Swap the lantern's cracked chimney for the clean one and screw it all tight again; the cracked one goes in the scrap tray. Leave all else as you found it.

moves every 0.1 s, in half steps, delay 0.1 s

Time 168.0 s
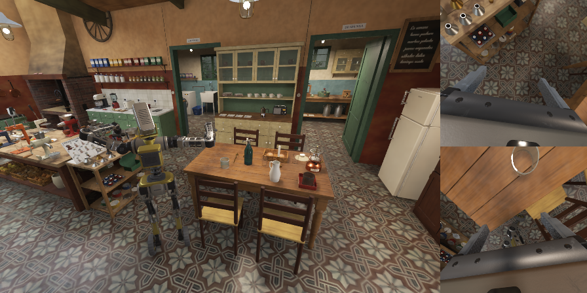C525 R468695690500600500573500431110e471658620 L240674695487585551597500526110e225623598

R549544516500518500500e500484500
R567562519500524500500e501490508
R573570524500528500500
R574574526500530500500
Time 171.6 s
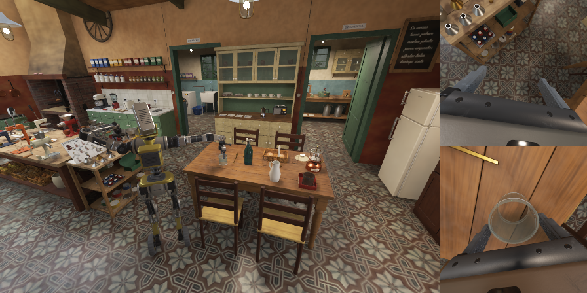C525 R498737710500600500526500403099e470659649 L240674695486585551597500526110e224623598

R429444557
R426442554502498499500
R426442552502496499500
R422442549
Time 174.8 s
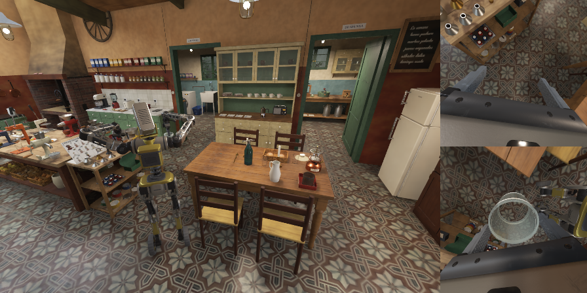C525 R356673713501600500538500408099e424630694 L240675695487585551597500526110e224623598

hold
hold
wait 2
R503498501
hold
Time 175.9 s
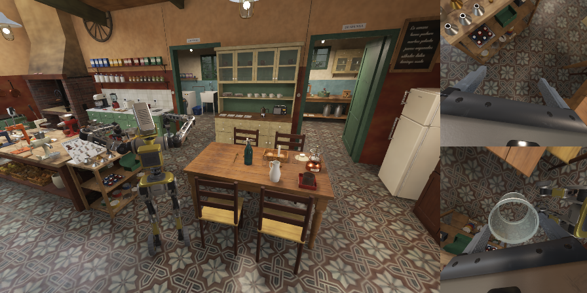C525 R357673712500600500538499407099e425630692 L241675695487585551597500525110e225623598

B487500478
B483501470
L502500499 B478501463
R501498497 B474501457
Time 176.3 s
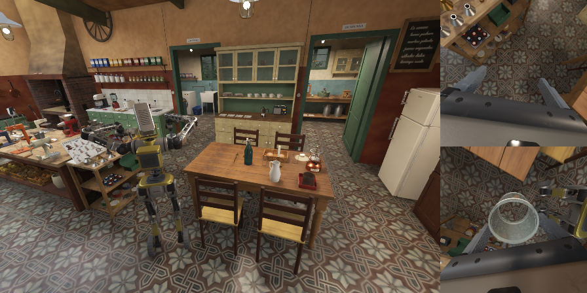C525 R368673704500600500529499404099e434630678 L250675697491585552599500516110e226623602

R503498497 L502498499 B470501450
B467502444
B464502439
B461502434
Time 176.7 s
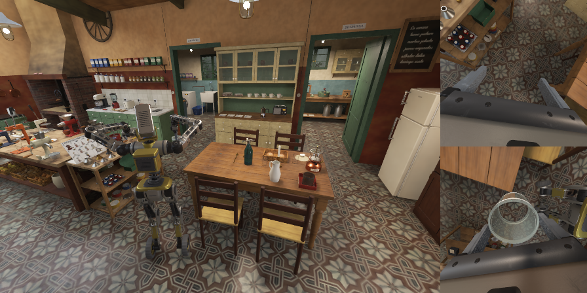C525 R387673685500600500513500401099e448630648 L270675698500585553600500500110e230623608

L502500499 B458503430
B456503426
R499498498 B455503423
B453503420
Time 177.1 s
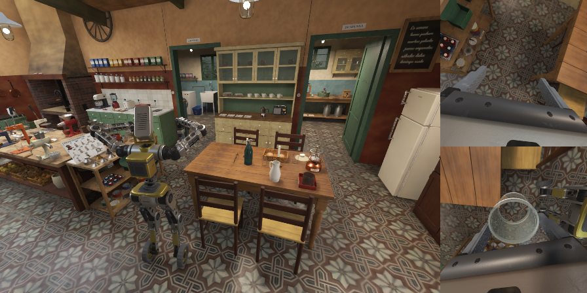C525 R407673654500600500491500400099e458630605 L296675693512585552597500477110e238622615

B452504419
R499498498 B451504418
B451504418
B452504418
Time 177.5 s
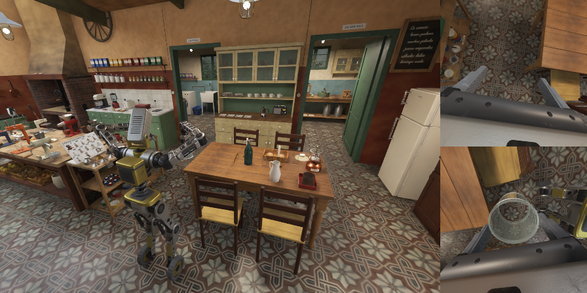C525 R421673616500600500466500406099e458630556 L323675682524585547589500454110e247622621

B453504419
B453503421
B455503423
B457503427
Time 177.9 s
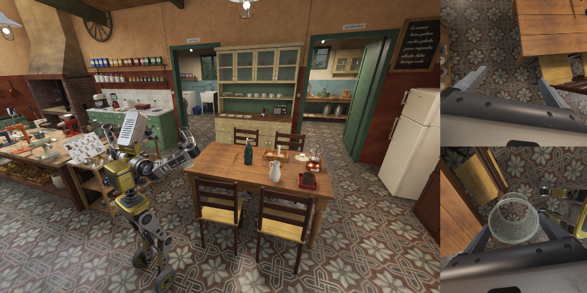C525 R425673577500600500444500417099e446630510 L346675665535585540575500434110e257622624

B459503431
L499500503 B461502435
B465502440
B468502446
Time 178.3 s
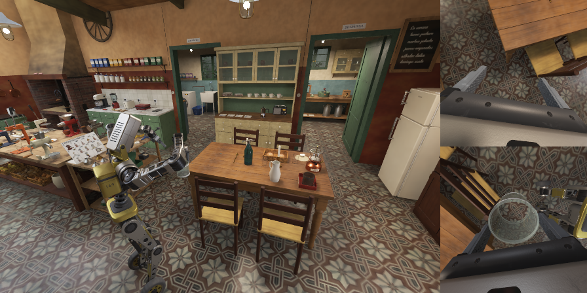C525 R421673545500600500429500430099e428630475 L361674647542585532560500420110e266622625

R501500504 B471501452
B475501458
L498500501 B480501465
B484500472
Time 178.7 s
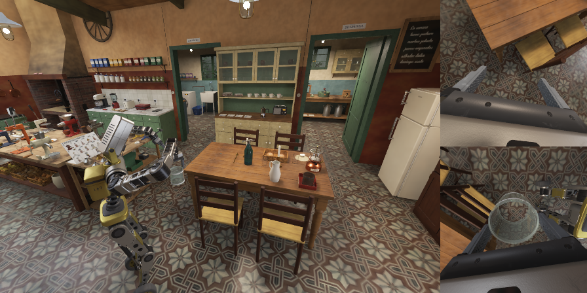C525 R415673525500600500420500440099e413630455 L368674634546585526549500413110e271622625

B488500479
B492500487
R499498503 L498500501 B497500494
B503500495
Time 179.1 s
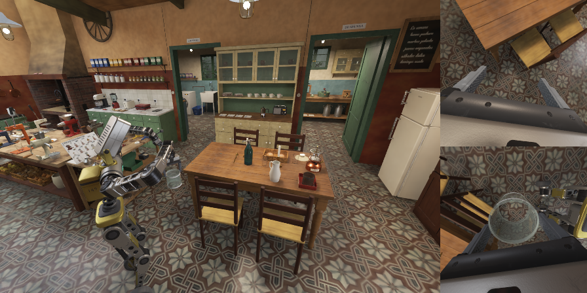C525 R412673519500600500418500443099e407630448 L370674629547585524545500411110e273623624

B511500488
B519500478
L504502500 B527499468
L504502500 B535498458
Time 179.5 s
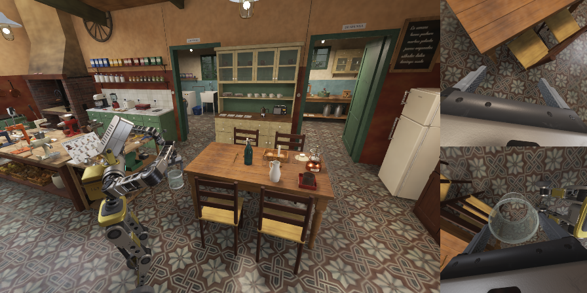C525 R419673516500600500414500449099e410630445 L384674628549585521539500408110e287623629

R502500499 B542498450
L504500499 B548498443
R502500499 B553497437
R501500497 B557496431
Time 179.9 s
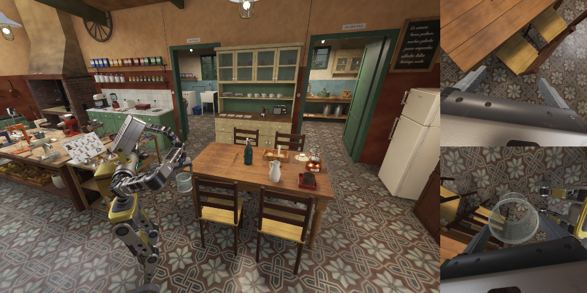C525 R438673504500600500407500464099e417630436 L424675620552585512523500403110e328623638

B561496426
L501500497 B563496423
B565495421
B566495421
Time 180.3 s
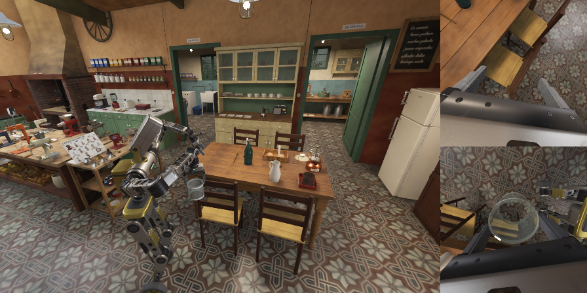C525 R460673482500600500401500487099e424630421 L473675599553585500500500400110e384622638

B566495421
B564495422
B562495425
B558496430
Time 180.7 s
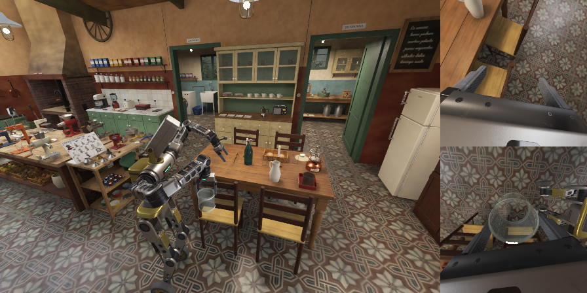C525 R477673455500600500401500510099e427630404 L517675566551585487476500403110e439622625

B554497435
B549498441
B543498449
B536498457
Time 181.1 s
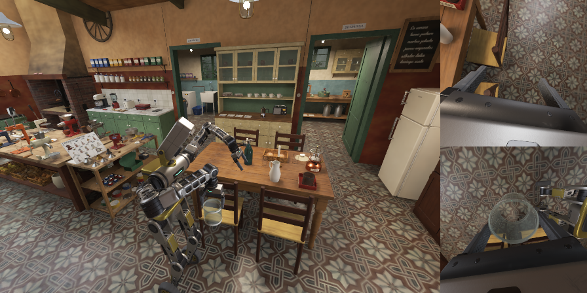C525 R485673432499600500404499528099e427630391 L545675534548585478459500409110e479622606

B528499465
R499498503 L497498503 B521500474
B513500484
hold
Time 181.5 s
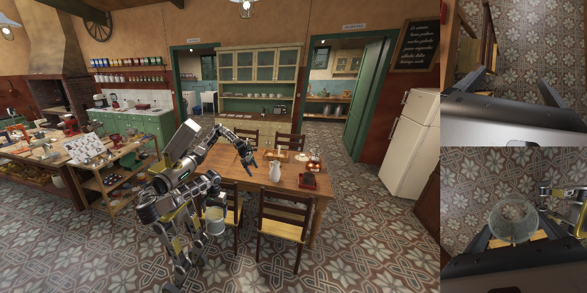C525 R488673421499600500407499536099e426630386 L555675518546585474452500413110e496623596

R499496503 L497498503 B502500500
L497498503 B505500502
B510500503
B515500504
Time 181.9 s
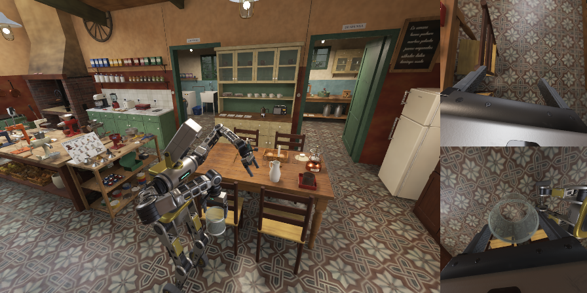C525 R489673421500600500407500536099e428630385 L557674518547585474452500412110e497623595

B519500504
R500500500 B522500505
B525500506
B529500507
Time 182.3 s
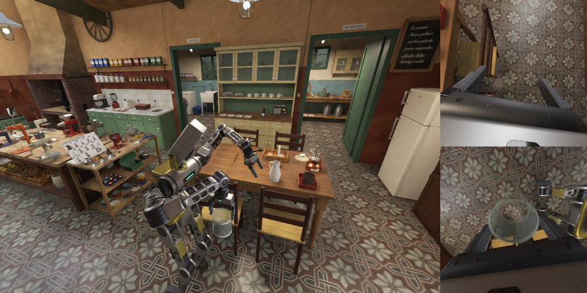C525 R499673418500600500406500534099e439630381 L565674515547585475453500412110e504623592

B533501508
B537501509
B540500510
B543500511
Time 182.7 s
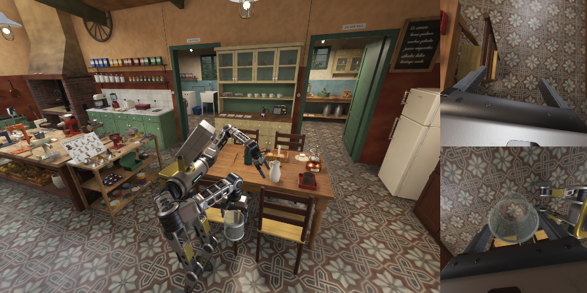C525 R515673412500600500405500532099e456630374 L579675512547585476456500410110e516623587

B547500512
B550501513
B553501513
B555501514
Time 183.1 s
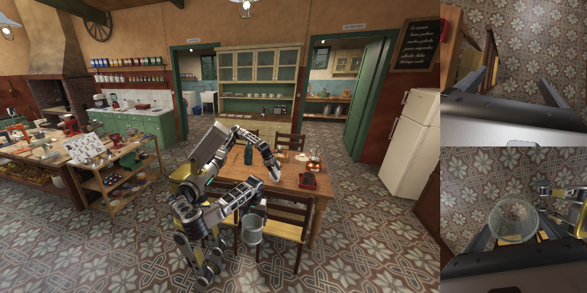C525 R538673406500600500404500528099e480630365 L597675508548585478459500409110e532623581

B558501514
B560501515
B563501516
B565501516
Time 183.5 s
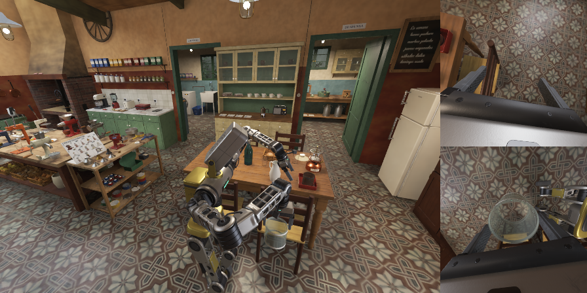C525 R566673400500600500403500524099e510630356 L620674504549585480463500407110e552623574

B567501517
B568501517
B570501518
B572501518
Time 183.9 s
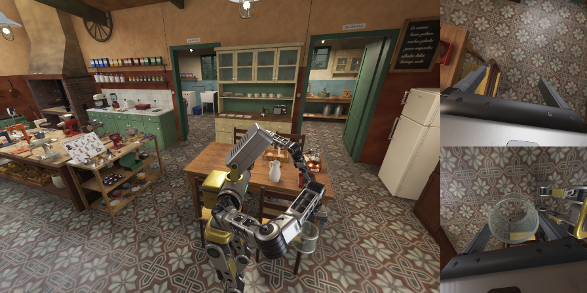C525 R598673394500600500402500519099e544630348 L647674501550585483468500405110e574623567

B573501518
B573501518
B574501519
B575501519
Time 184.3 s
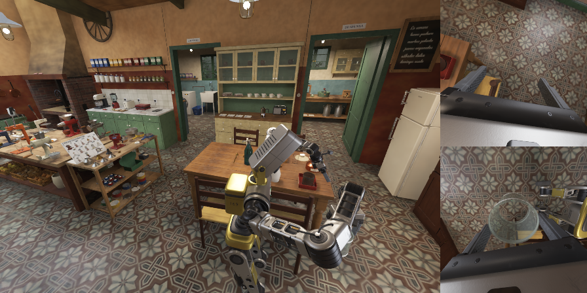C525 R633673389500600500401500513099e582630340 L675674499551585486474500404110e599623561

B575501519
B575502518
B575502518
B574501519
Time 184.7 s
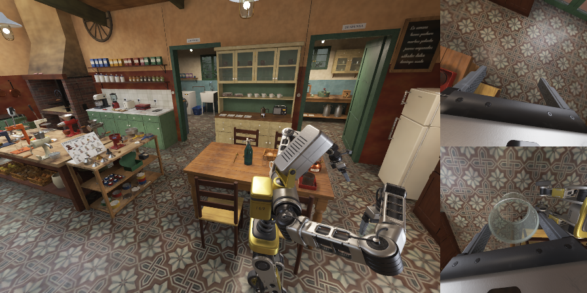C525 R668673387500600500400500507099e620630335 L705674499552585489479500402110e625623556

B574501519
B573501518
B572501518
B571501518
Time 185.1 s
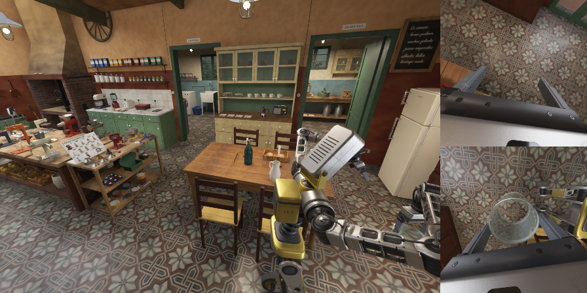C525 R703673387499600500400500502099e658630332 L733675501552585492485500401110e651623553

B570501517
B568501517
B566501517
B564501516
